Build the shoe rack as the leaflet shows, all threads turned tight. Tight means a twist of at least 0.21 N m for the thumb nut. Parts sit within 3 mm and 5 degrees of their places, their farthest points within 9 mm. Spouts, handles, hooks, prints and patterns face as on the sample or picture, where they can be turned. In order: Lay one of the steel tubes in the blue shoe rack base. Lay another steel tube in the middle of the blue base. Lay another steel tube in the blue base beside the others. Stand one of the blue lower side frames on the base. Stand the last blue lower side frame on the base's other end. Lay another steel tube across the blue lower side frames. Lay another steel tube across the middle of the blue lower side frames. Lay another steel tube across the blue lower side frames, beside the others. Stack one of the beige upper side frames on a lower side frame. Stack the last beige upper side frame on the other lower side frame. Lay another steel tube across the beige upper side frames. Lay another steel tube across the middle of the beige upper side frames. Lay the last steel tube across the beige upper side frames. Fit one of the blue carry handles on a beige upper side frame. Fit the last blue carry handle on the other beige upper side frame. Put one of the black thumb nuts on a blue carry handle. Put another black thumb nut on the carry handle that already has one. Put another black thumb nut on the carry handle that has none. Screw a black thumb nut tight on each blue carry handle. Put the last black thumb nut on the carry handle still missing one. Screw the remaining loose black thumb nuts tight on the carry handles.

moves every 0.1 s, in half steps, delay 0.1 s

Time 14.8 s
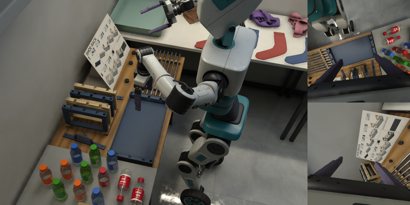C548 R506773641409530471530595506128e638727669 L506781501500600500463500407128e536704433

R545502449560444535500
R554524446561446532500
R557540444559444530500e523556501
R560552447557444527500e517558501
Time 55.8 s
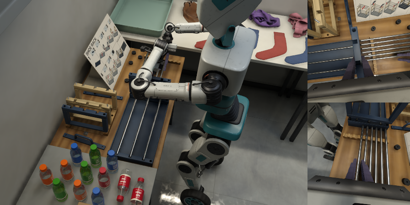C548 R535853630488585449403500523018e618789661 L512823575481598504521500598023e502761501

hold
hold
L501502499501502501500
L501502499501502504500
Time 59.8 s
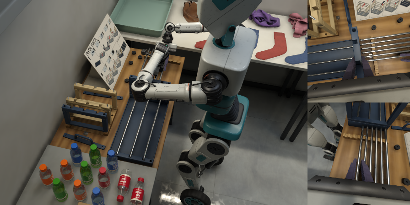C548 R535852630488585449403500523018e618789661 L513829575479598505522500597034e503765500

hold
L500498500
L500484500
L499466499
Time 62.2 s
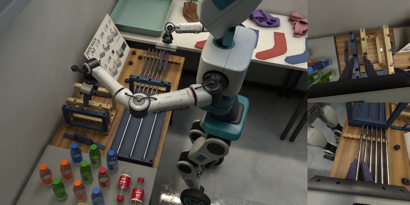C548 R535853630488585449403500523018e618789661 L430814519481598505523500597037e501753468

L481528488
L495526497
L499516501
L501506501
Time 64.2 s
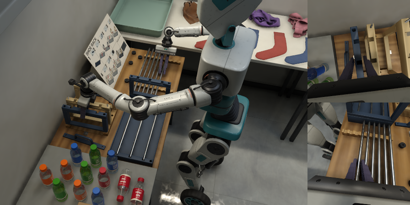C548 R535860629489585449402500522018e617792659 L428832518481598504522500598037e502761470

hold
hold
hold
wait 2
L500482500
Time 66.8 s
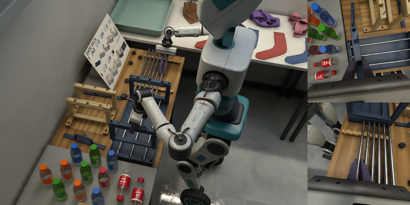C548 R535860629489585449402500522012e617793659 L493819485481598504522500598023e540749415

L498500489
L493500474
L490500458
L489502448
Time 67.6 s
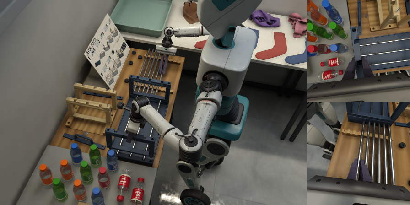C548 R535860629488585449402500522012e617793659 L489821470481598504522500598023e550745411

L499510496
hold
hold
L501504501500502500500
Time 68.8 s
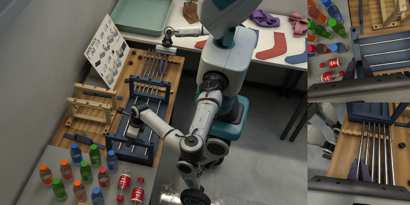C548 R535860629488585449402500522012e617793659 L489826470480598504523500597024e550746411

hold
L500514500
L500520500
L500526500
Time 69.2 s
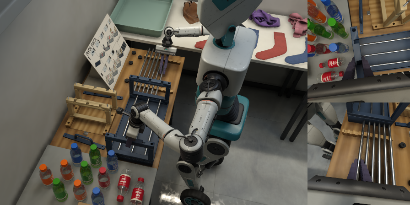C548 R535860629488585449402500522012e617793659 L489827470481598504523500597024e549746411

L499530501
L497532500
L497532500
L499526499
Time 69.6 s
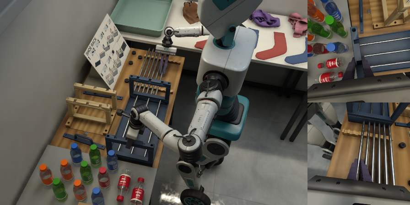C548 R535860629488585449402499522012e617792659 L489830470481598504523500597024e549746411

hold
hold
L499518499
L499512499
L500504500
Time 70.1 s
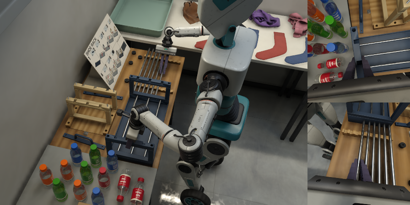C548 R535860629488585449402500522012e617793659 L489830470481598504523500597024e549746411

L500498500
L500496500
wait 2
L500498500
L500502500500500500513
hold
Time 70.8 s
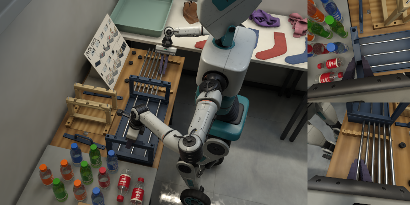C548 R535860629489585449402500522012e617793659 L489829470481598504523500597024e549746411

hold
hold
R500498500 L500498500
R500484500 L500484500
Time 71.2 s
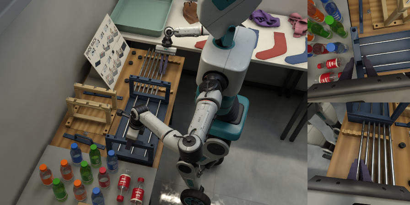C548 R535860629489585449402500522012e617793659 L489830470481598504523500597037e549746411

R501466501 L500468500
R501448501 L500444497
R500432500 L499424493
R503414500 L495420480
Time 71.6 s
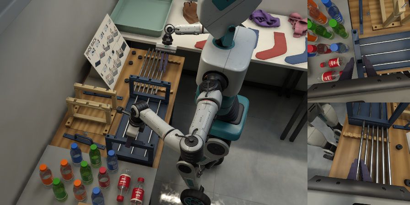C548 R535852629488585449402500522012e618789661 L489820470480598504523500597037e552745410

R509400498 L492428467
R521396497 L492446467
R534398493 L494464476e507504496
R539400487 L498482489
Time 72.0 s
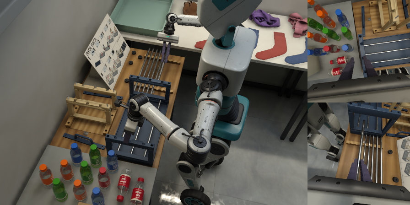C548 R538830629488586450402499522012e622780666 L488806464481598505523500597037e556744409

R534404475
R520422447499500499500
R504444421
R490470402
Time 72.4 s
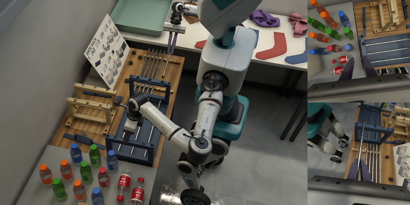C548 R544811620488586450403500523012e622775668 L487805463481598504523500597037e556744409

R479492395
R472502394500500500500
R472502394
R472502394
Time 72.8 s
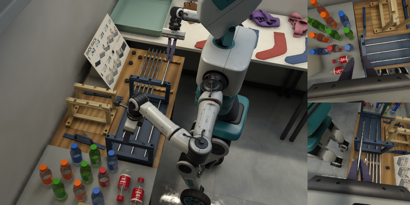C548 R540809597489586450402500522012e605782663 L487805463481598504523500597037e556744409

R473504395
R473504395
R472502394e417524440
R472502394500500500500e419520433
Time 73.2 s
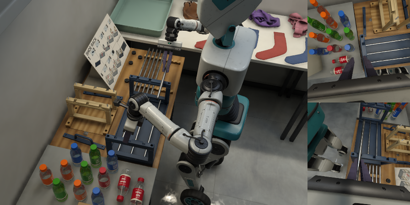C548 R534810574489586450402500522012e587788652 L487805463481598504523500597037e556744409

R473502395e425514431
R472502396
R473502395
R473502395
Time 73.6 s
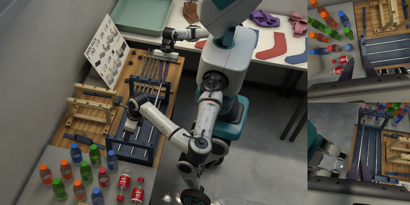C548 R528811551490586451402501522012e570789635 L487805463481598504523500597037e556744409

R473504395501500501500
R473504398
R474504405e462496419
R480508424
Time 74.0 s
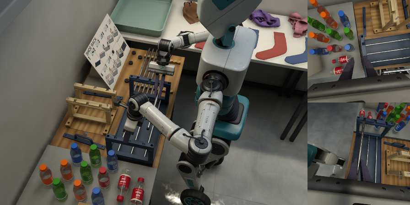C548 R522811528489587452402500522012e559788617 L487805463481598504523500597037e556744409

R485516447
R490522474
R496524493
R500516500
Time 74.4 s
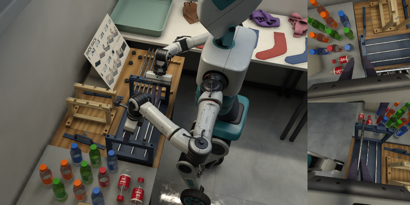C548 R520815518489587452402500522012e558789612 L487805463481598504523500597037e556744409

hold
hold
hold
R499510501
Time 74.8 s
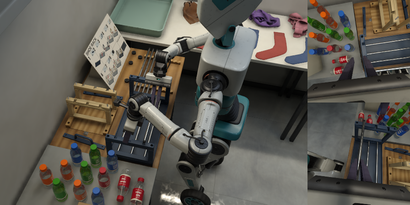C548 R520817518489587451402500522012e558789612 L487805463481598504523500597037e556744409

R497520500
R499524499
R499520499
R499514496
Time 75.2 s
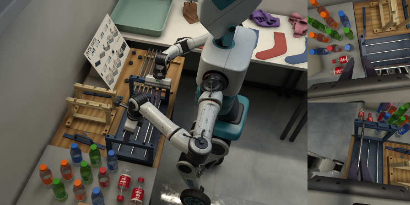C548 R519821518489587451402500522012e559791612 L487805463481598504523500597037e556744409

R497510497499502501500
R494512500497506503500
R494516500496506501500
R491514502
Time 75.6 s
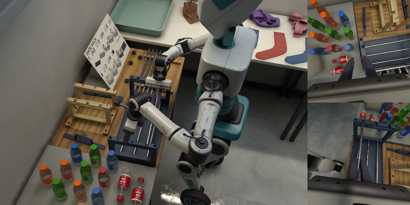C548 R520822517490585449402500519012e560792613 L488805463480598504523500597037e556744409

R493514504 L497502500
hold
hold
R497508503
R501502501501506499500
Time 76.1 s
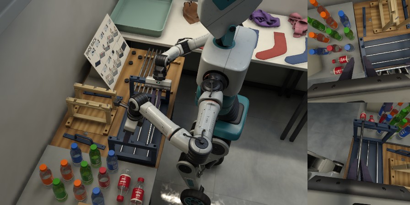C548 R520822517490585448402500519012e561792613 L487805463481598504523500597037e556744409

R504498502500504500500
R507492502500502500500
hold
hold
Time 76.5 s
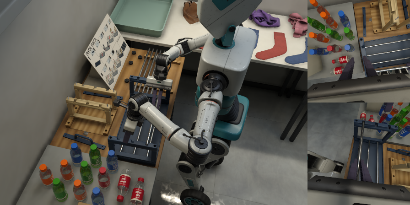C548 R521821517490585449402500520012e561792613 L487805463481598504523500597037e555744409

R500498500
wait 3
R499504499499500501500
R500510497
R501514499496500501500
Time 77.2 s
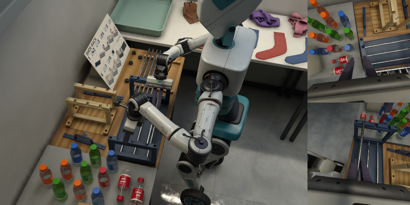C548 R521822517489585448402500520012e561793614 L487805463481598504523500597037e556744409

R500512500496500501500
R500508500
hold
hold
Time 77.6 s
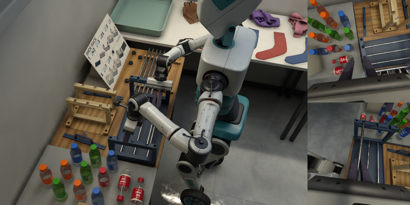C548 R521824517489583446402499519012e563794615 L487805463481598504523500597037e556744409

hold
R500500500500500500510
R500500500500500500506
R500500500
hold
R500492500
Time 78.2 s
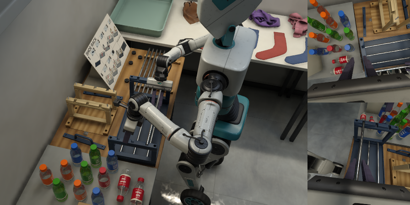C548 R521824517489583446402500519022e563794615 L487805463481598504523500597037e556744409

R500476500
R501464513
R502462538
R503468567501500499500e513494545
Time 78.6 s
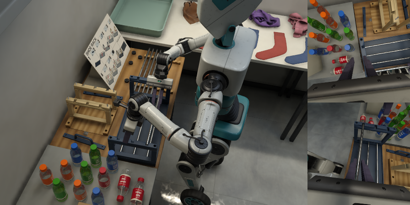C548 R521818519489583446402499520018e562792617 L487805463481598504523500597037e556744409

R505478590e525498561
R507484601e536498573
R507486604
R507488604501500499500
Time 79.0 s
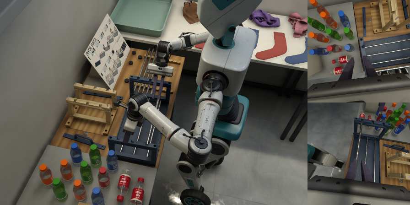C548 R523813539489584446402499520018e569791632 L487805463481598504523500597037e556744409

R507488604
R507490604501502499500
R507496604
R507508604
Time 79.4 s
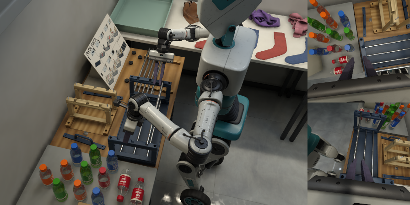C548 R524811562488584447402500521018e580788647 L487805463481598505523500597037e556744409

R506520602
R506532599
R506542594503500500500e562502530
R506552591
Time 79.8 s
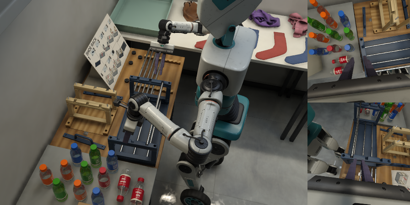C548 R526817586488584447402500521018e595787656 L487805463481598504523500597037e556744409

R505556590501502499500
R505558590501502499500
R505558587
R505558587
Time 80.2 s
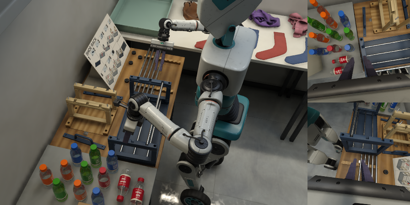C548 R527830606489584448402500521018e606787660 L487805463481598504523500597037e556744409

R504556588
R505556587503502500500
R505556584
R505552568
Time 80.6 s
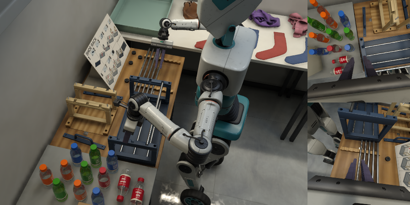C548 R528842625488585448402500522018e611786662 L487805463481598504523500597037e556744409

R502548544
R502542520
R501534507
R500522503
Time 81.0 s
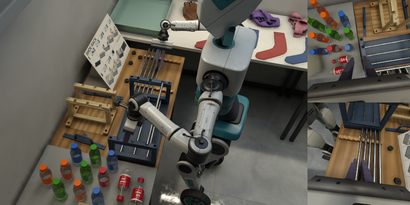C548 R528851631488585448402500522018e611788661 L487805463481598504523500597037e556744409

hold
hold
hold
hold
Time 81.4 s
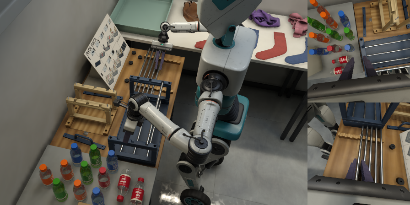C548 R528853631488585449403500522018e611788661 L487805463481598504523500597037e556744409

R500510497501500499500
R500520497
R500524497
R500524497
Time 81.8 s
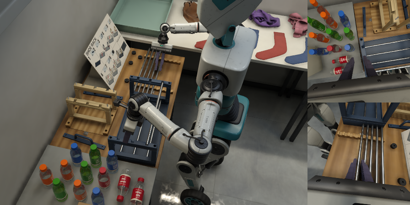C548 R528857631489585449403500522018e610789660 L487805463481598504523500597037e556744409

R500524500
R500520500
R500512500
hold
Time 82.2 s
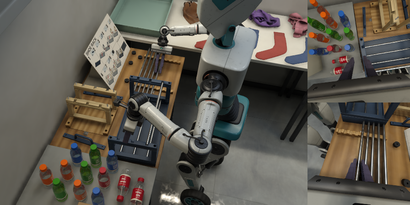C548 R528860631489585449403500522018e610791659 L487805463481598504523500597037e556744409

hold
R500500500500500500482
hold
hold
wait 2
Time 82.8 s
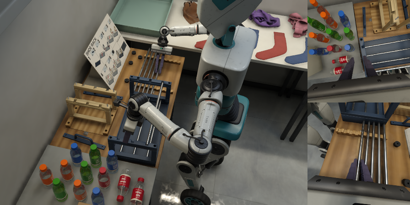C548 R528860631489585449403500522012e610791659 L487805463481598504523500597037e556744409

hold
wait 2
R500484500
R500464500
R500446500
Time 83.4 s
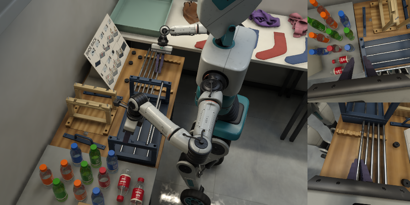C548 R528855631488586450403500522012e610789660 L487805463481598504523500597037e556744409

R500432500
R500412503
R501398507
R504394513
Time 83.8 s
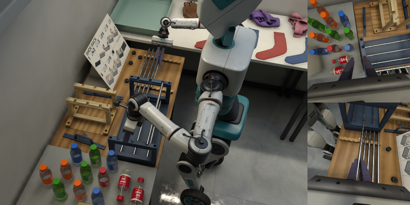C548 R528838632488586450403500523012e611783664 L487805463481598504523500597037e556744409

R503394516
R500396503500498500500
R497406479501498499500
R486436443
